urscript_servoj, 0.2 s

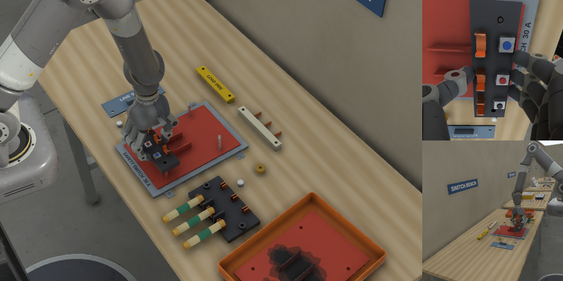R joints 8 36 19 132 -43 23 -151, 426 63 943, -4 -2 -100, -99 -16 4, 51, tips 0 -39 175, 30 36 178, 0 35 178, -30 35 178. Torso joints 909. Base. Camera 136 -1093 2293, 25 61 -75, 91 -42 -4
servoj([0.1420, 0.6318, 0.3393, 2.3027, -0.7584, 0.3983, -2.6353])
rq_move(169)
set_thumb([0.000, -0.039, 0.175])
set_index([0.030, 0.036, 0.178])
set_middle([0.000, 0.035, 0.178])
set_ring([-0.030, 0.035, 0.178])
set_torso([0.909])
set_base([0.000, 0.000, 0.0000])

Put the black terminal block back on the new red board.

servoj([0.1297, 0.6443, 0.3255, 2.3002, -0.7655, 0.3829, -2.6211])
rq_move(194)
set_thumb([0.000, -0.005, 0.163])
set_index([0.030, 0.017, 0.174])
set_middle([0.000, 0.017, 0.173])
set_ring([-0.030, 0.016, 0.173])
set_base([0.000, 0.000, -0.0003])
